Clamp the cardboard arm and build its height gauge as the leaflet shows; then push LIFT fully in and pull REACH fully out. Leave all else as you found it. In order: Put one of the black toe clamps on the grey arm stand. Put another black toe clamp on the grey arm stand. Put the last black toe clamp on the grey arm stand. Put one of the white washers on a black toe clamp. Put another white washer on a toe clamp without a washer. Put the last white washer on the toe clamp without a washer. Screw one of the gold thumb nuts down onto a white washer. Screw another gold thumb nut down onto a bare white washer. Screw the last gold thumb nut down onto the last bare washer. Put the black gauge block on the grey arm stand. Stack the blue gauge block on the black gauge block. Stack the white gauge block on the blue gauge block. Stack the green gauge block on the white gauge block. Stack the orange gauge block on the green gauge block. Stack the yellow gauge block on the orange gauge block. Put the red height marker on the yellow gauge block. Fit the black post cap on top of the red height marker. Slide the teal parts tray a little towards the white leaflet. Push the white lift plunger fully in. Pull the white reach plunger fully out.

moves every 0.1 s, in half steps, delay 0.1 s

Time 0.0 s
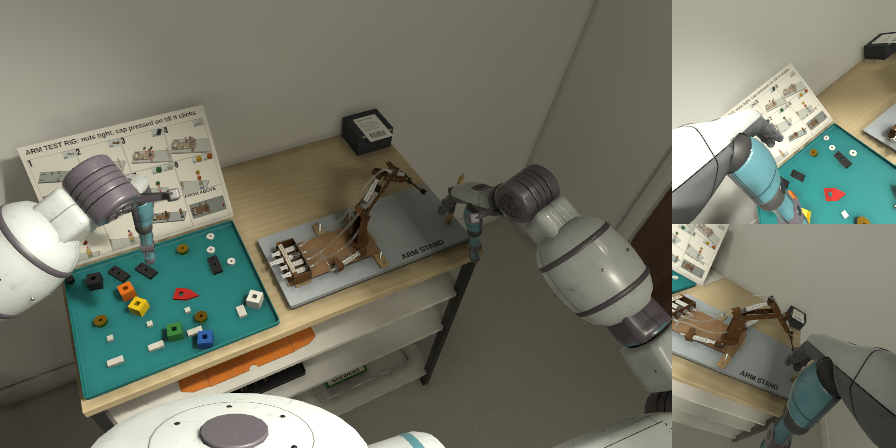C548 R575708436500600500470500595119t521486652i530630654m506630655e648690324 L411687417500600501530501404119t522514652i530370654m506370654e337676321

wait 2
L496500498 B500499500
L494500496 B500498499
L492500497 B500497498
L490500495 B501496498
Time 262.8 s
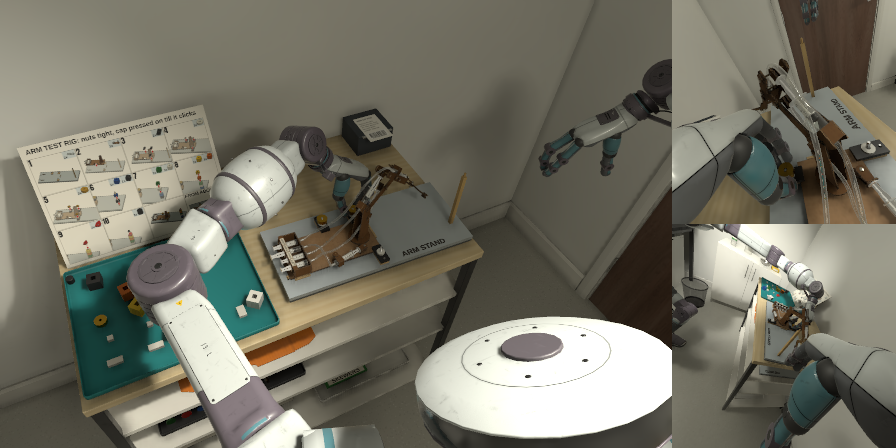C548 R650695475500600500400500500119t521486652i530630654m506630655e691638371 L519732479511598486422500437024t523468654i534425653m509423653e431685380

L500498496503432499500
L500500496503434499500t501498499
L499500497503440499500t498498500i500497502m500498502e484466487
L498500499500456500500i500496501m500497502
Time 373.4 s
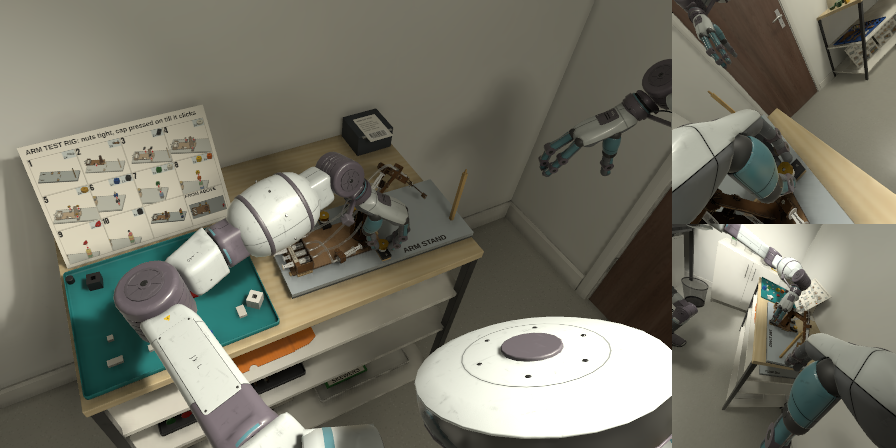C548 R650695476500600500400500500119t521486652i530630654m506630655e691638371 L537732449501600502401501488019t523463653i533425654m509424654e425690375

L504500500500460500500i500499500m500498500
L501502498500432500500t499498499i500498500e467474476
L501502498500426500500t500499499m500498500
L501500498501428498500t501500499i500497500m500498500
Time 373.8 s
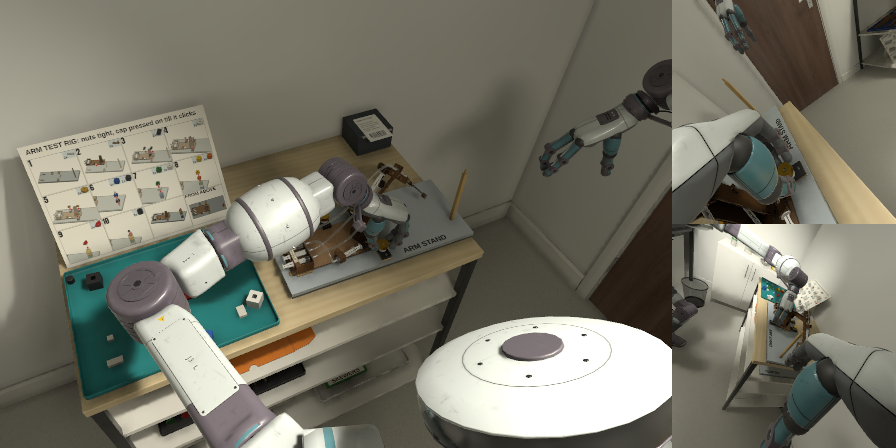C548 R650695475500600500400500500119t521486652i530630654m506630655e691638370 L537732449500600501410500457023t521466653i533423654m509422654e423688373

L503500499501428498500m500498500
L503500499500426500500i500499500e499486502
L501500498500424500500
L501500498502420501500i500499500m500499500
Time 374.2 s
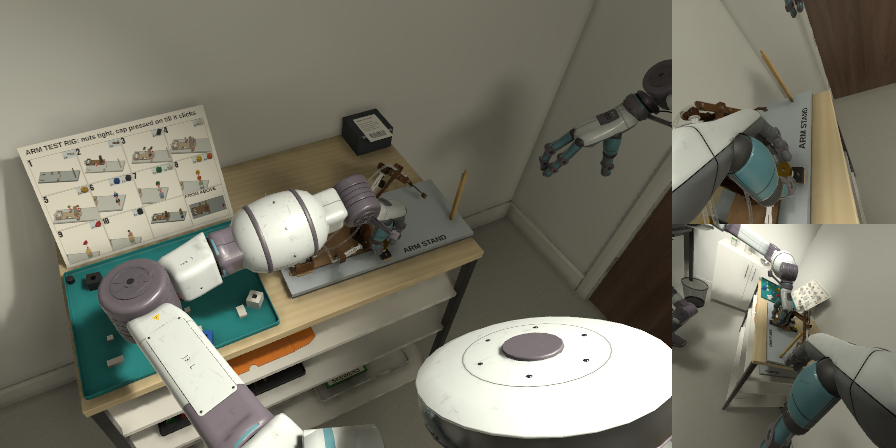C548 R650695476500600500400500500119t521486652i530630654m506630655e691638370 L537733449501600500445500416025t522466653i533421654m509420654e421685371

L501500498502414501500e538500533
L501500498501418503500t499499501i501499501m500502500
L501500498501444503500t499497501i501502501m500504500
L503500499501482503500t499496501
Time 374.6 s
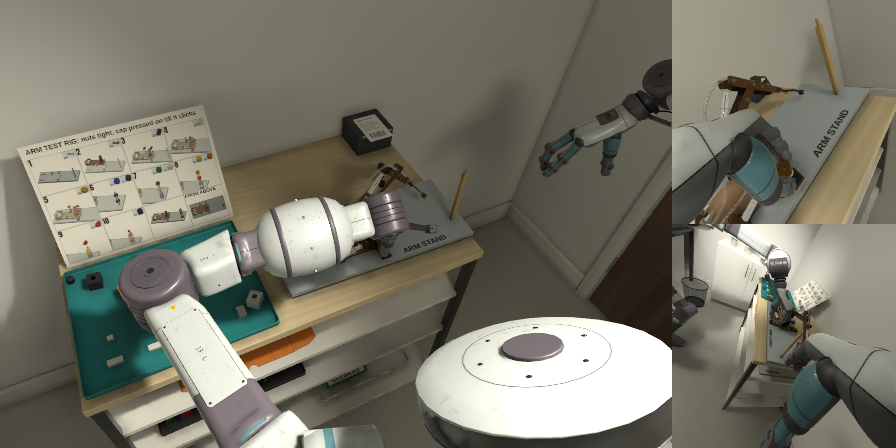C548 R650695476500600500400500500119t521486652i530630654m506630655e691638371 L537733449502600500501500400025t522466653i533420654m509420654e427685377

L502500501501538503500t500497499i500500499m500501500e482490486
L502500501501578503500t501492497i499502498m500503498
L498498499500588500500t500494497i499501499m500502498
L499498502499582497500t499491498i499502500m500503499e467496471
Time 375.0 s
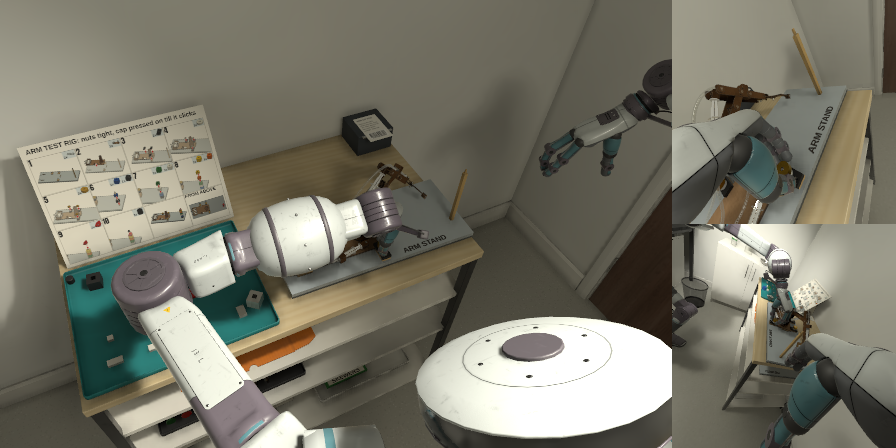C548 R650695475500600500400500500119t521486652i530630654m506630655e691638371 L537733449499600501469500405020t523462653i533423653m509422654e425684375

L501498503500578496500t499485496i499505499m500507497
L501496503502574496500t500477493i499509498m500510496
L501496503501572498500t500478492
L503496503499570497500t500479493m500510497
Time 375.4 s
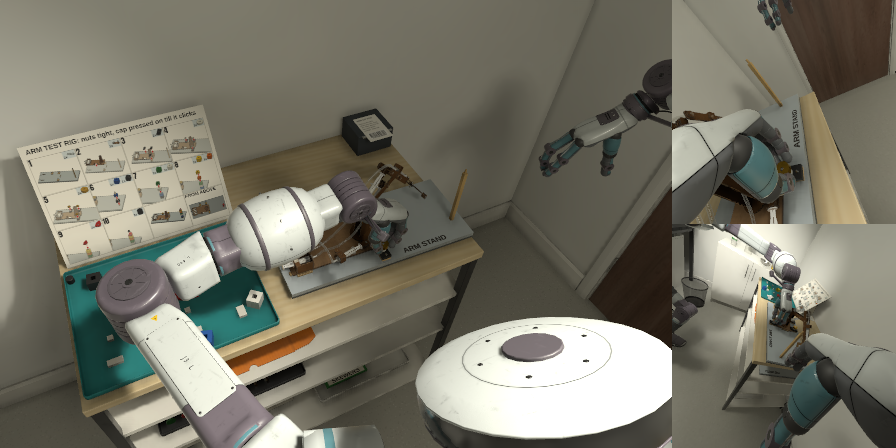C548 R650695475500600500400500500119t521486652i530630654m506630655e691638371 L537733448499600501422500438017t523461653i533425653m509423653e420684371

L505496504499572497500t499481494i499506498m499509497
L505496504501572498500t499486496i500504499m499506498e534516527
L505496504501554498500t499495499i500501500m500501499
L507496505498526499500t500499500i500499500m501499500
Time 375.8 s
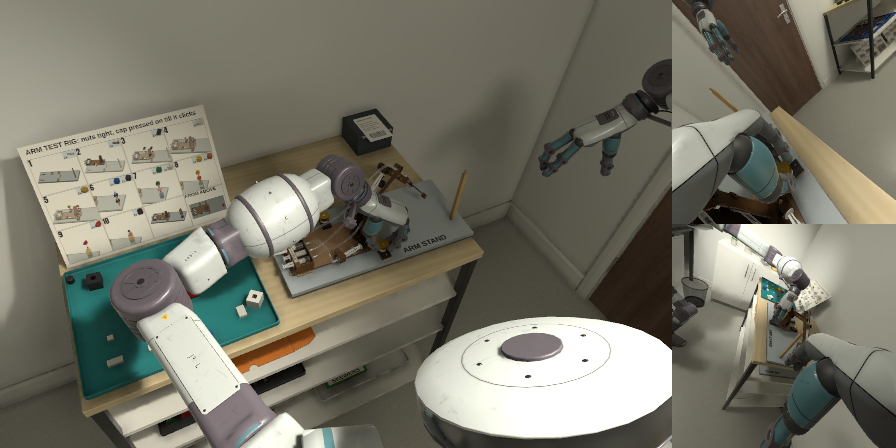C548 R650695476500600500400500500119t521486652i530630654m506630655e691638371 L537733449501600502401501485017t524462653i533425653m508424654e424688374

L506496502498480499500t499500500m501498500
L504498502500442500500t499499499i500498500m500498500
L501498498500428500500t499498499i500498500m500498500e467470476
L501498498500426500500
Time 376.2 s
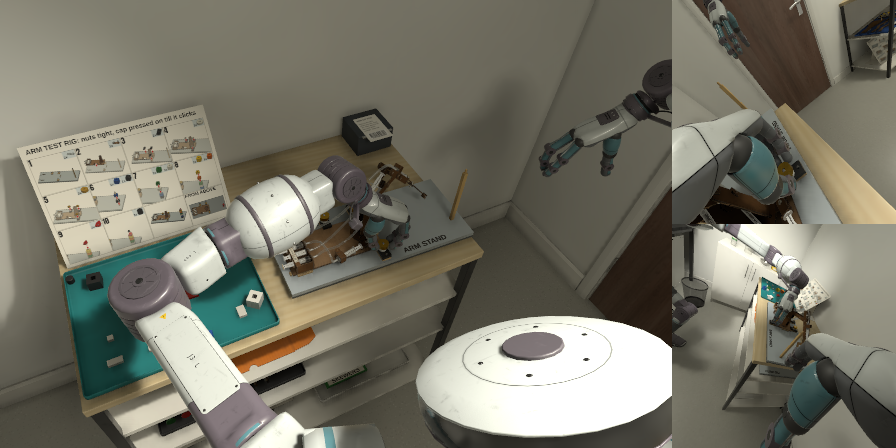C548 R650695476500600500400500500119t521486652i530630654m506630655e691638371 L537733449500600501407501464022t523465653i533424654m509422654e424688374

L501500498501428498500t500498499m500499500
L501502498501428498500
L501500498500424500500t501497499e510502508
L501500498502420501500
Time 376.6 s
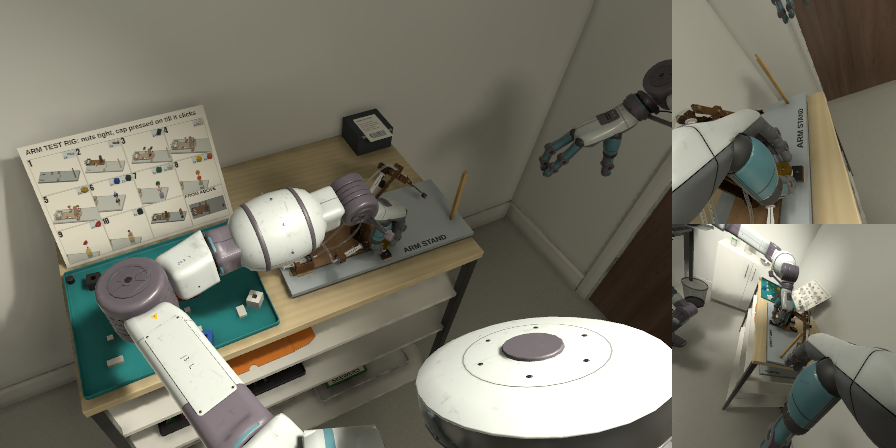C548 R650695475500600500400500500119t521486652i530630654m506630655e691638370 L537733449501600500439500420022t523464652i533423653m509420654e420683371

L501500498502412501500e536524528
L500500500501408503500t498502501i500498501m500499501
L501500498501430503500t498499501i500497501
L500500500501466503500t499494499i500501500m500503499
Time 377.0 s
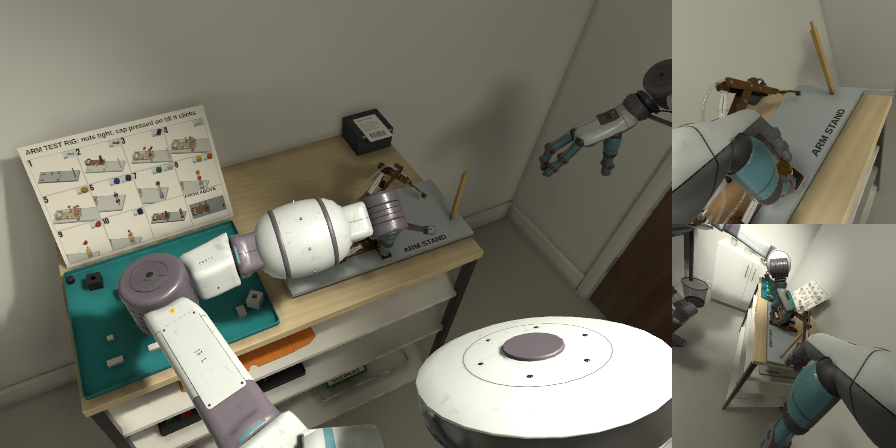C548 R650695475500600500400500500119t521486652i530630654m506630655e691638370 L537733449502600500498500400023t522464653i533421654m509419654e427687376

L500500500501522503500t501482495i499508498m499509497e490492494
L500500500501570503500t502477492i499513496m499512495
L500498500500588500500t502483495i499508498m499508497
L501498503501588498500t501483495i499508498m500509497e464496468
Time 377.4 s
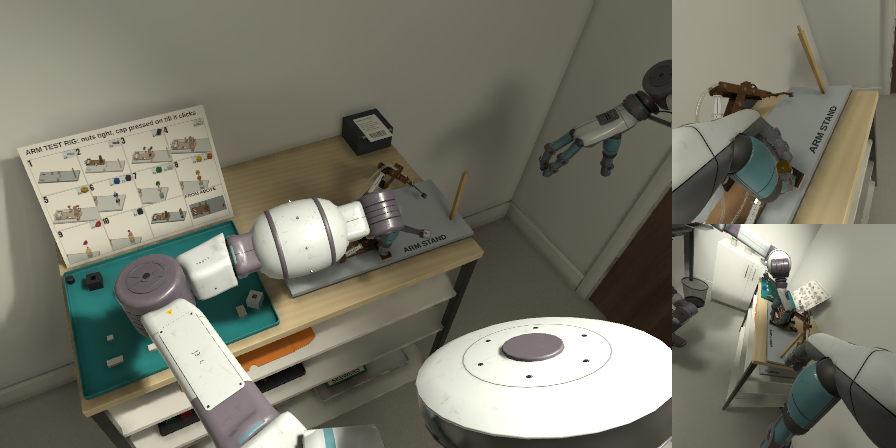C548 R650695475500600500400500500119t521486652i530630654m506630655e691639371 L537733448499600501473500404016t523460652i534423654m508422653e426687376

L503498503501582498500t500482494
L503496503499576497500t500481494i499508498
L504498502499572497500t499483495i499506498m500507498
L506498502500572496500t499485496i499505499m500506498
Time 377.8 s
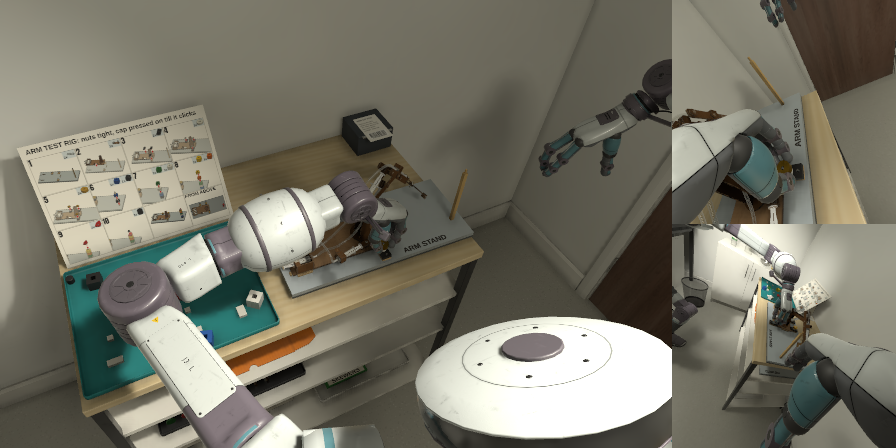C548 R650695475500600500400500500119t521486652i530630654m506630655e691638371 L537733449499600501424500435016t523461652i534425654m508423654e421686371

L506496502499572497500t498487496i499503499m500504498
L506496502499572497500t499489497i499502499m500503499e532514526
L508498501499558497500t499495499i500501500m500501500
L508496501501536498500t500499500i501500500m500499500
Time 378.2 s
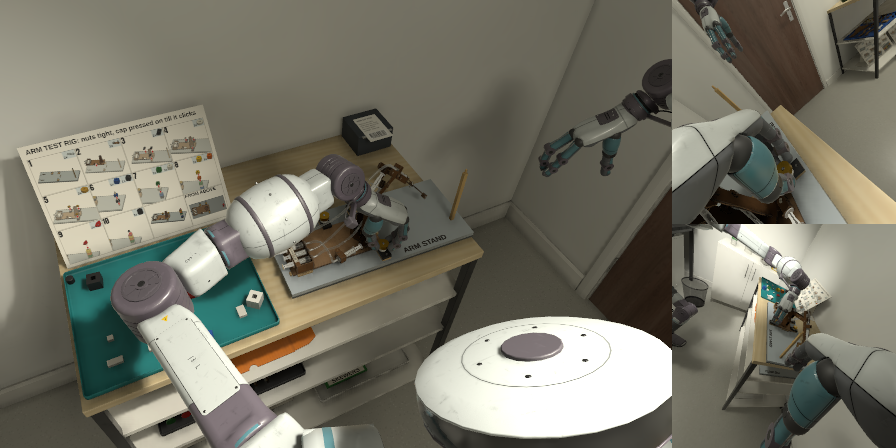C548 R650695476500600500400500500119t521486652i530630654m506630655e691638370 L537733449501600501402501482018t523462653i533425654m508424654e424690374

L506498500500516500500t500499500i500499500
Lt499499499m500498500
Li500498500m500498500
Lt499499499i500497500m500498500
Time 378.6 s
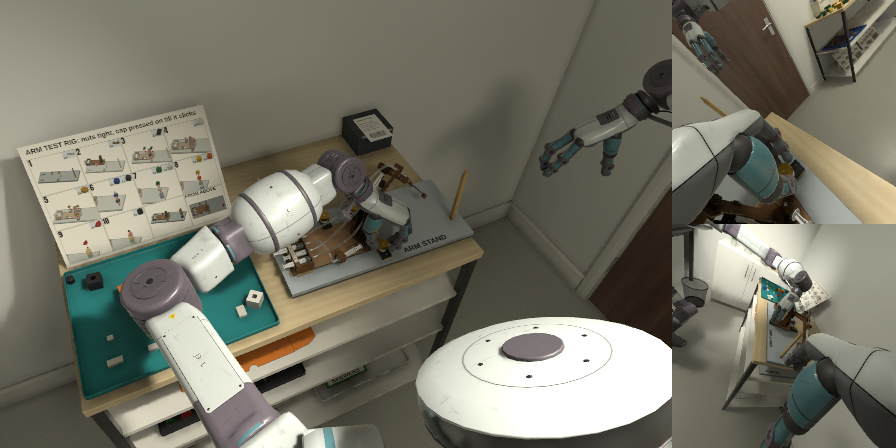C548 R650695475500600500400500500119t521486652i530630654m506630655e691638370 L537732449501600502400501493023t524466654i534424654m508422654e427691376

Lt499498499m500498500
L503498503500474500500
L505498504500442500500t499497499
L504498502500428500500t498496499e470470479
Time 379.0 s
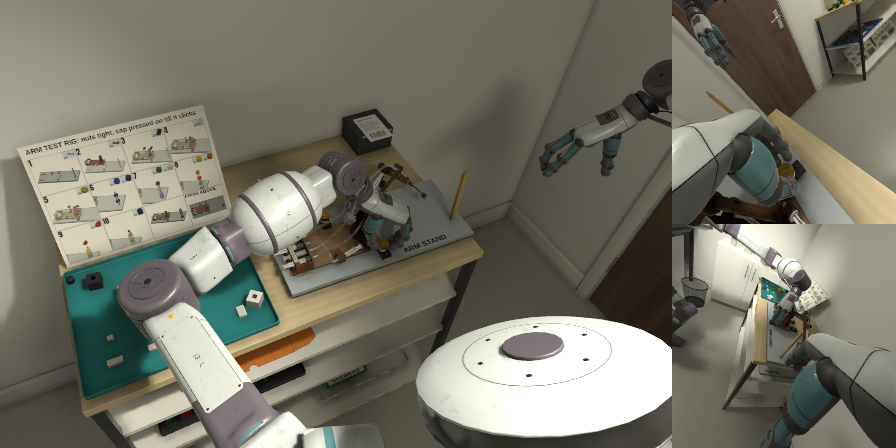C548 R650695476500600500400500500119t521486652i530630654m506630655e691638370 L538732450500600501402500479026t524468653i534421654m508420654e426691376

L503500499501428498500t499494499
L503500499501428498500
L503500499501428498500t502493499
L500498500502426501500t502494499
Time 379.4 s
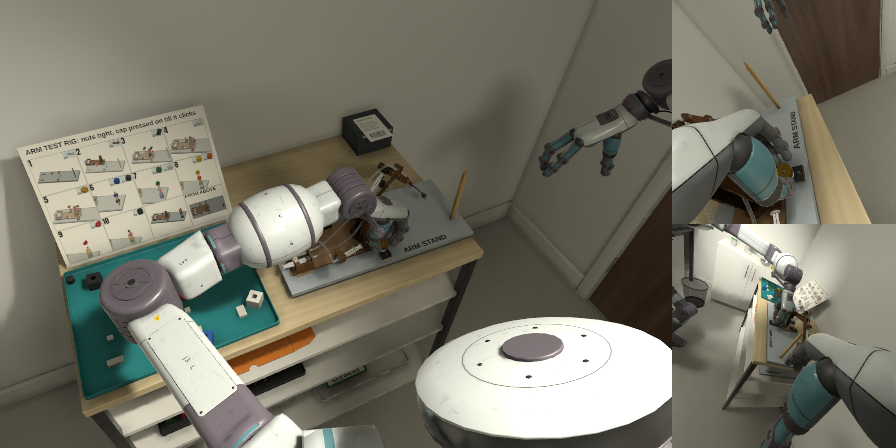C548 R650695475500600500400500500119t521486652i530630654m506630655e691638371 L538733450501600500427500431025t521467653i534421654m508420654e421686372

L501500498502424501500t503494499e517490516
L503500499502420501500t503494499
L503500499501412503500
L503500499501424503500t500500501i500501501m501502501e549498540
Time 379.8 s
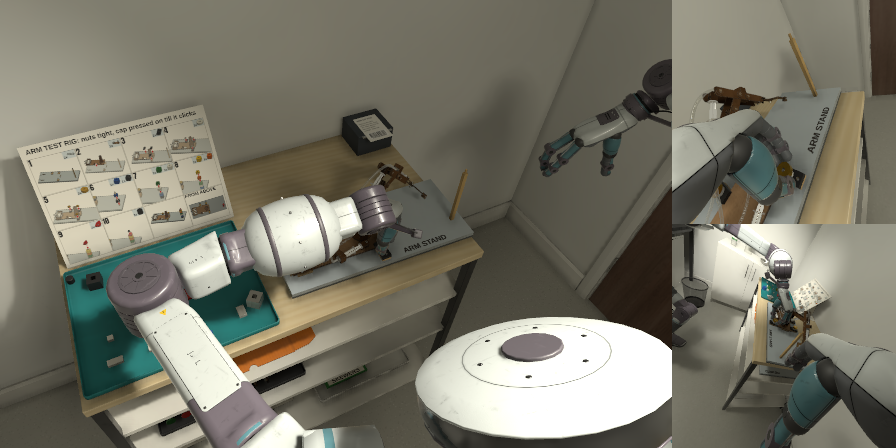C548 R650695475500600500400500500119t521486652i530630654m506630655e691638371 L537733449501600500478501402023t522464653i534421654m508420654e424684374

L502500501501452503500t500499500i500499500m501500500
L500500500501498503500t501489497i499504499m500504498
L500502500499552502500t502478493i499508497m499509496
L499500502499582502500t502476492i499510497m499510496e454494464
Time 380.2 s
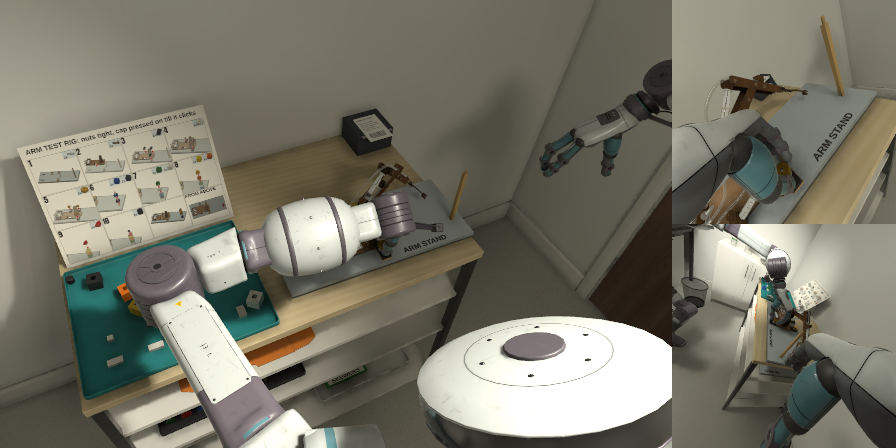C548 R651695476500600500400500500119t521486652i530630654m506630655e691638370 L538733449501600501497501400020t522463653i533423653m509421654e429685379

L498498504500586500500t501476492i499508498m500511496
L500498504501580498500
L502498505501576498500t499478493i499505499e483500484
L502498505501574498500t499479493i499503499m500509497
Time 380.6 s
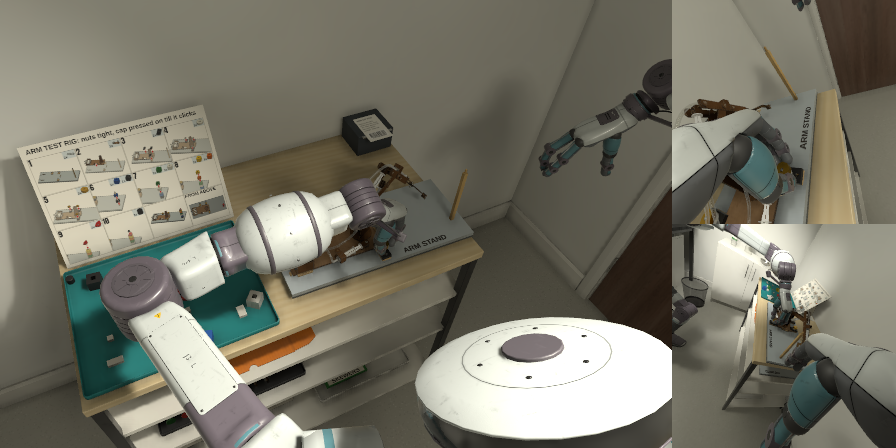C548 R650695475500600500400500500119t521486652i530630654m506630655e691638370 L537733449499600501440500420016t524462653i533428653m509423653e422684372

L504498506499572497500t498481494i500502499m500507497
L504498506499572497500t497483495i500501500m500506498
L506498507499574497500t497485496i500500499m500505499
L506496507499568497500t498490498i499500500m500503499e534518527
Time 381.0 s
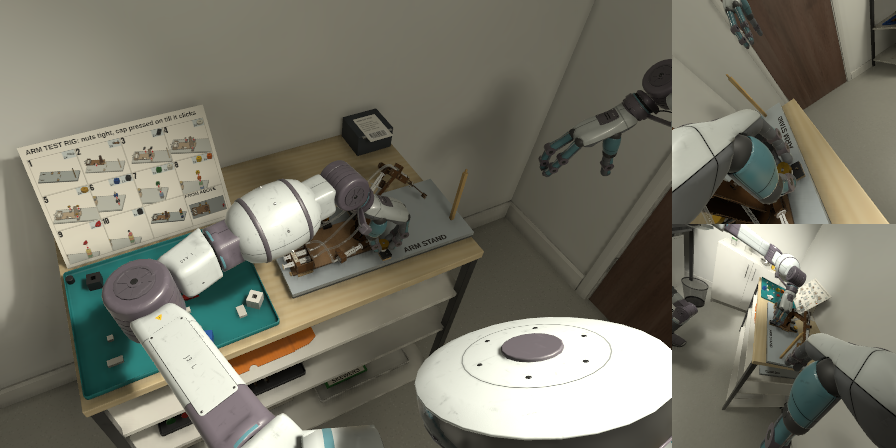C548 R650695475500600500400500500119t521486652i530630654m506630655e691638371 L537733449500600501407500463017t524463653i533427653m509423653e422686373

L507498505501550498500t499497499i500501499m500501499e528510522
L507498505500518500500t500499499i500501500m500499499
L505498504498472499500t499499499i500499500m500498500
L501500503498438499500t499498499
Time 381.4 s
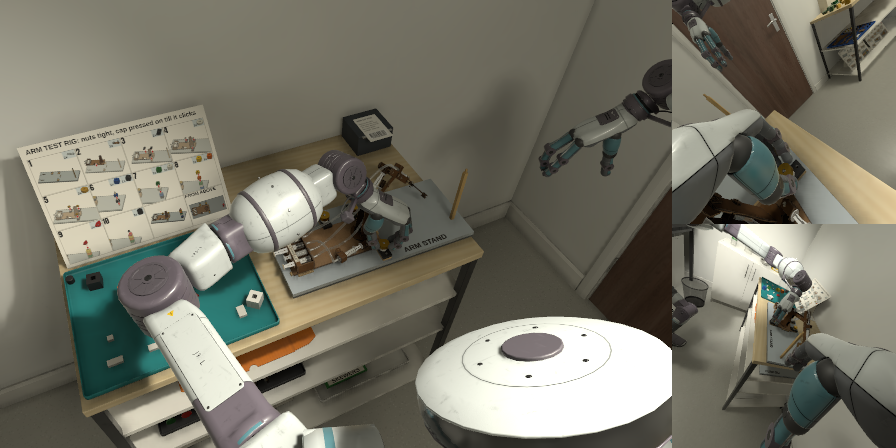C548 R650695476500600500400500500119t521486652i530630654m506630655e691638371 L538732450500600501401501486021t526467653i533427653m509423653e427689376

L500500500500428500500t499498499i500498500m500498500
L501500498502428501500t500497499i500499500e475472481
L503500499503428499500m500499500
L501500498501428498500
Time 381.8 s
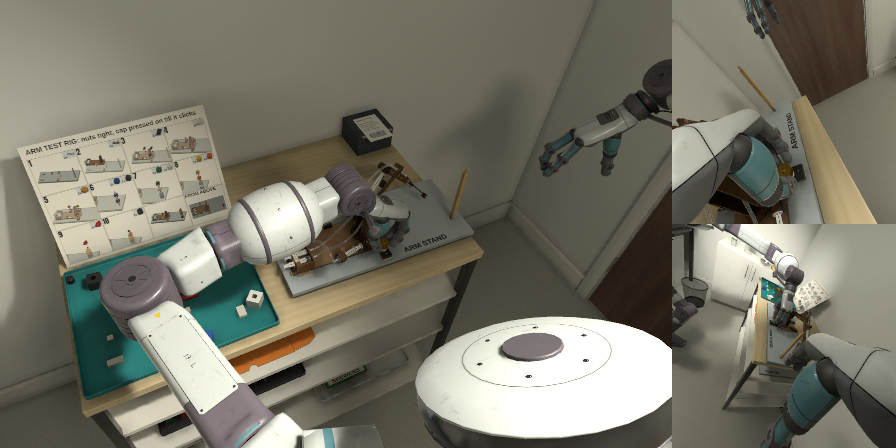C548 R650695475500600500400500500119t521486652i530630654m506630655e691638370 L538732450500600501422500437023t524466653i533425653m509421653e421684372

L499502497500426500500t500498500
L500500500501420503500t500498500e524518521
L500500500501412503500t500498500
L499502497501412503500t497501501i501495502m500500502
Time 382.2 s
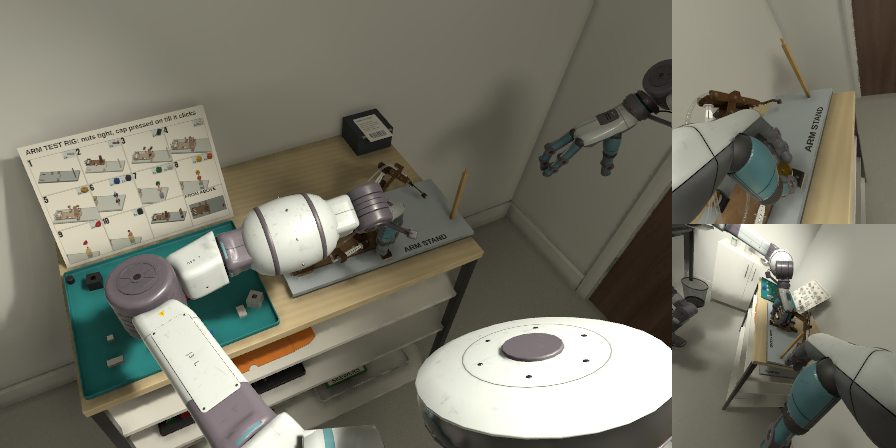C548 R650695475500600500400500500119t521486652i530630654m506630655e691638371 L538733449501600500470500405022t524465653i533424653m509421653e423684374

L501500498501436503500m500498501
L501500498501476503500t499490498i500501500m500504499
L500500500500534504500t501478493i498509497m499510496
L500500500499578502500t502474491i498512496m499512495e454496464
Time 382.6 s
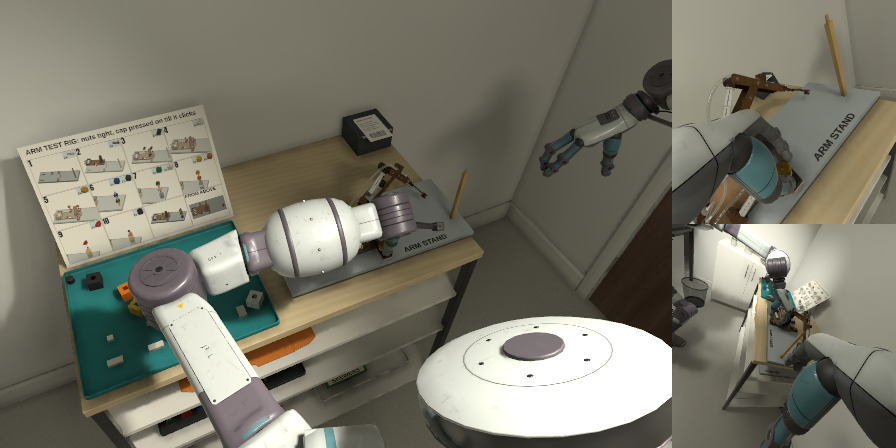C548 R650695476500600500400500500119t521486652i530630654m506630655e691638371 L538733449501600501502501400020t522462653i534422654m509420654e430687379

L499498502500590500500t501482494i499506498m499509496
L498498504501586498500t500480494i499508498m500511496
L500498504501580498500i499507498m500510496e481496483
L502496505501574498500t499481494m500509497
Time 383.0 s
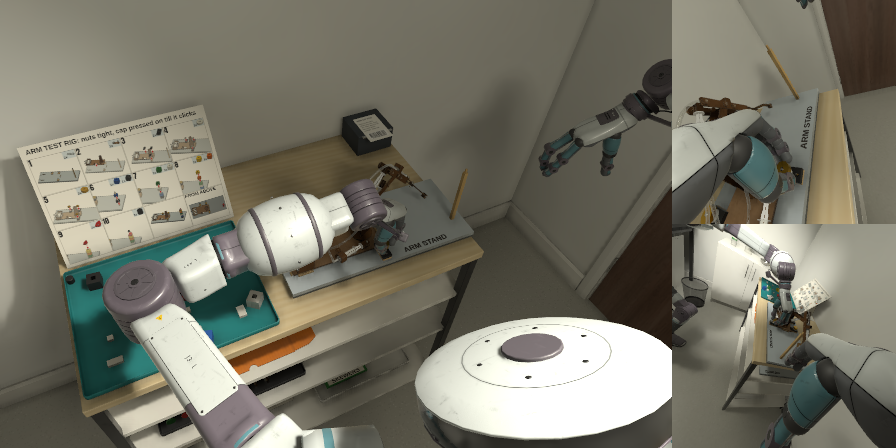C548 R650695475500600500400500500119t521486652i530630654m506630655e691638370 L538733449500600501442500419016t524460652i533426653m508422653e422687372

L503496503499572497500t498482494i500505499m500507497
L503498503499572497500t498483495i500503499m500506498
L505498504499574497500t497485495i500502499m500505498
L505496504501570498500t498489497i500501500m500503499
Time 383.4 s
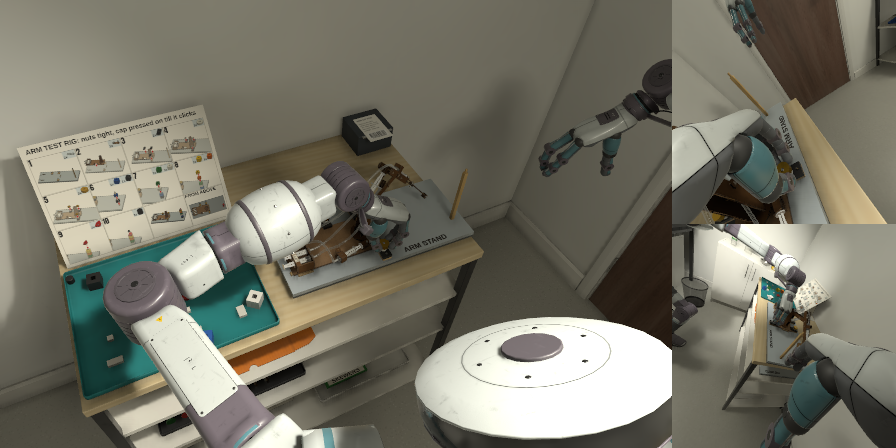C548 R650695475500600500400500500119t521486652i530630654m506630655e691638371 L537733449500600501408500460016t524461653i533426653m509423654e422688372

L507496505501552498500t499496499i500501500m500501499e529510523
L507496505498526499500t500499500i499500500m500500499
L506498502498482499500t499500500i500499500m500499500
L504500502500444500500m500498501
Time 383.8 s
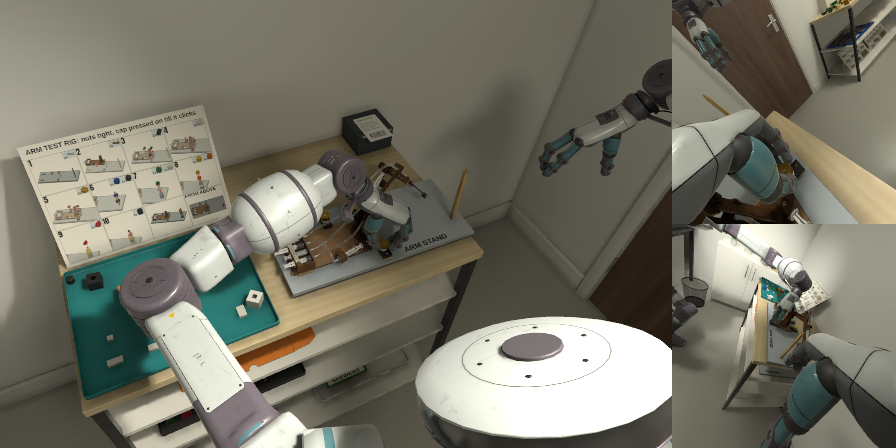C548 R650695476500600500400500500119t521486652i530630654m506630655e691638371 L538732450501600501401501487020t526465654i533426653m509423653e427690376

L500500500500428500500t498498499i500498500m500498501e469474476
L501500498500428500500i500498500m500498500
L501500498501428498500
L501500498501428498500t501498499
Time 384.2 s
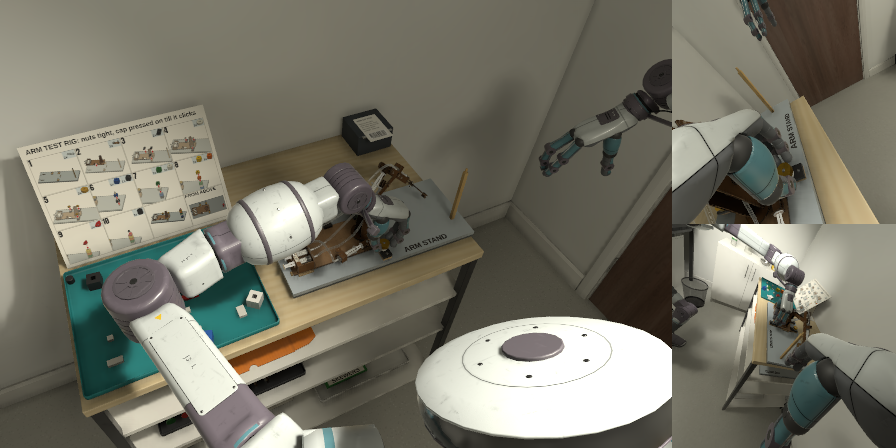C548 R650695475500600500400500500119t521486652i530630654m506630655e691638370 L538733450500600500420500440023t523466653i533424653m509421654e422686372

L501500498500426500500t501497499e506488507
L501502498501424503500t501498499
L501500498501418503500t501500500
L499502497501412503500t498502501i501497501m500499501e547498539
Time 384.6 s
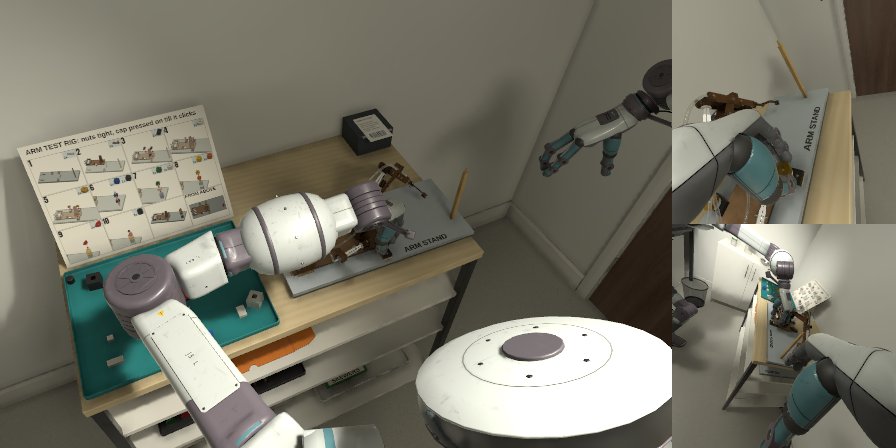C548 R650695475500600500400500500119t521486652i530630654m506630655e691638371 L538733449501600500465500406022t524464652i533423653m509420654e423684373

L500502500501430503500t498500501
L500500500501458503500t499488497i499504499m500505498
L498500499501480503500t501476493i498511497m500511496
Lt502473491i498513496m499513495
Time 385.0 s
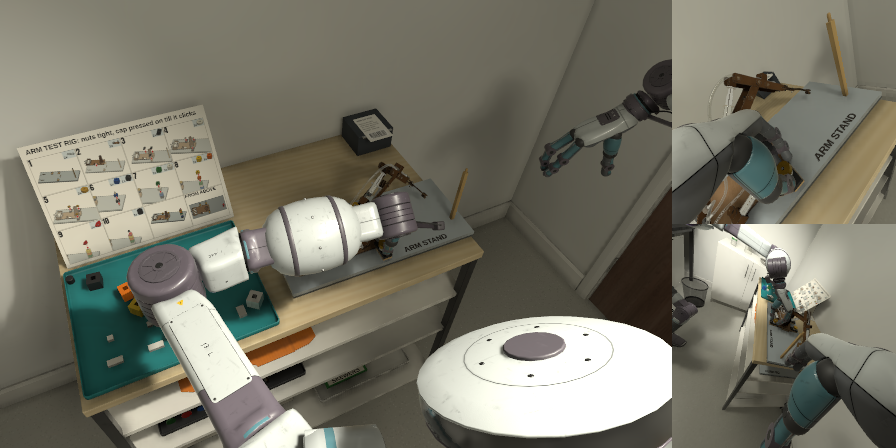C548 R650695476500600500400500500119t521486652i530630654m506630655e691638371 L538733449502600501509501400019t522461652i533423654m509421654e430684379

Lt502477492
L498500499499500502500t501479493
Lt501482494i499509497m500510496
L499500502499528502500t501483495i499508498m500510497
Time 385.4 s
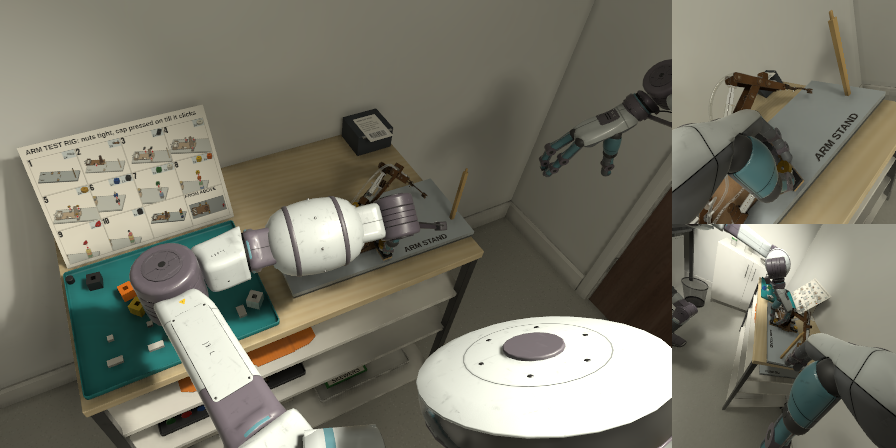C548 R650695476500600500400500500119t521486652i530630654m506630655e691638370 L538733449501600501510501400017t523460652i533424654m508421654e431685380

L499500502500568500500t500485495i499507498m500509497e455494466
L497500501498586499500m500508497
L499500502499584497500t500486496i499505499m500507498
L501500503499580497500t500488497i499505499m500506498e471500475
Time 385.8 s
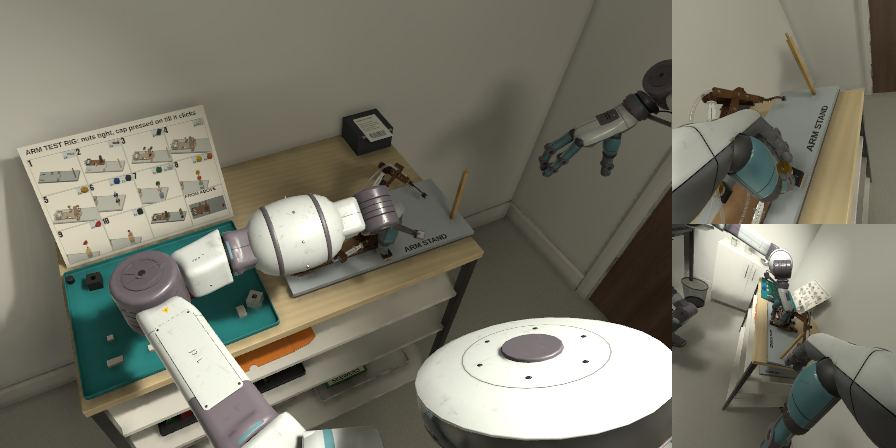C548 R650695475500600500400500500119t521486652i530630654m506630655e691639371 L538733449499600500462500407017t523460652i534424654m509422654e425684375

L501498503501576498500t500488497i499504499
L501500503502572496500t500489497i499503499m500505498
L503500503500572496500t500490497i500502499m500504498
L503498503499572497500m500503499
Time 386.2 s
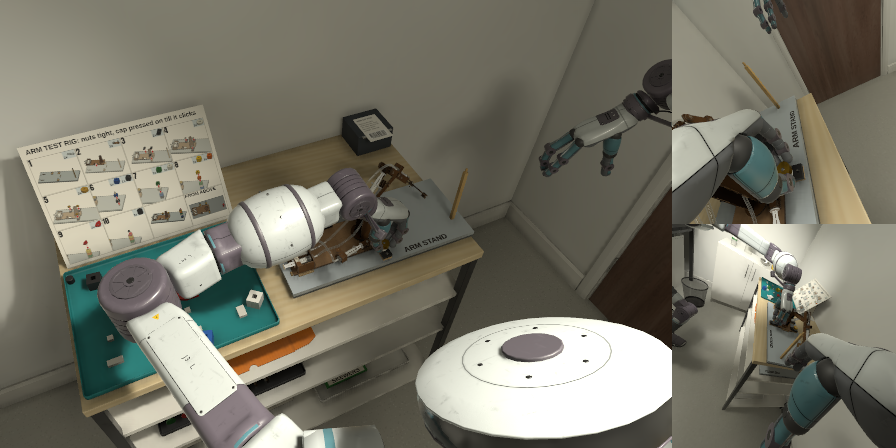C548 R650695475500600500400500500119t521486652i530630654m506630655e691638371 L537733449500600502419501441018t522462653i533425654m509423654e421684372

L506498502498574499500t499491498i500501500e529516523
L506498502498566499500t499495499m500501500
L507498503499544497500t500499500i499500500m500501500
L506500502498508499500t500499500i500499500m500499500
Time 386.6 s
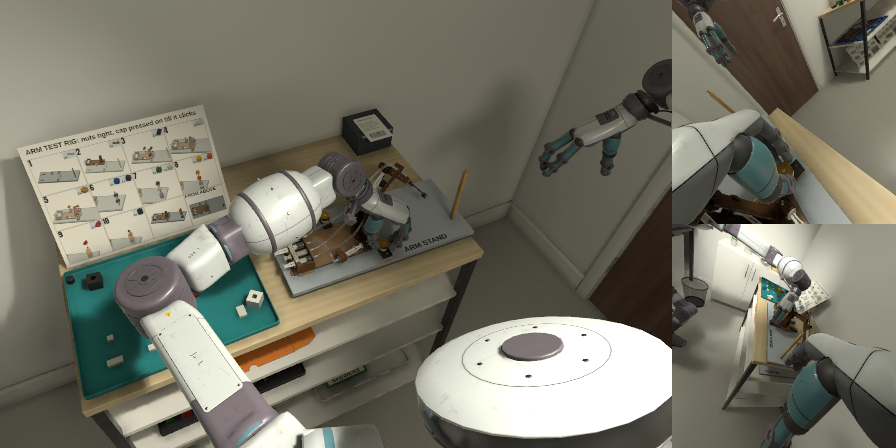C548 R650695476500600500400500500119t521486652i530630654m506630655e691638371 L538732449501600501401501487019t523464653i533425654m509423654e426688375

L504500502500464500500t499499499m500498500
L503500499500434500500t499499499i500498500e467472475
L502500496500426500500i500498500m500498500
L501500498500428500500m500498500
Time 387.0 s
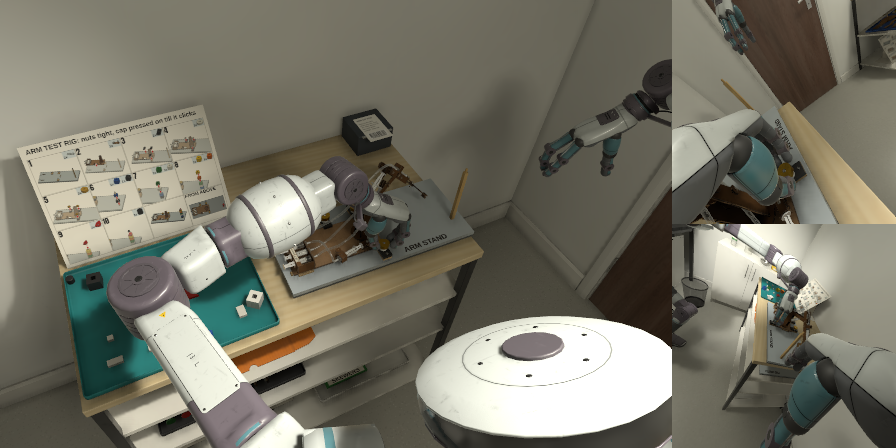C548 R650695476500600500400500500119t521486652i530630654m506630655e691638371 L538732450500600501409500458023t522466653i533423654m509422654e423686374

L501502498501428498500
L501500498501428498500
L501500498500424500500
L501500498501416503500i500498500e526522521
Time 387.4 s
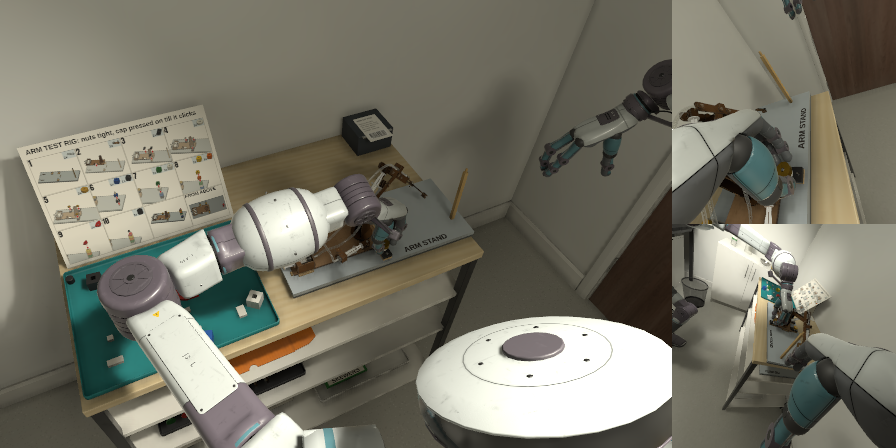C548 R650695476500600500400500500119t521486652i530630654m506630655e691638370 L538733449501600500444500417024t522465653i533422654m509420654e421683372

L501500498501408503500m500499500
L501502498501416503500t499498501i500500501m500499501
L500500500501444503500t499500500i500498500
L500500500501488503500t500491498i500503499m500504499
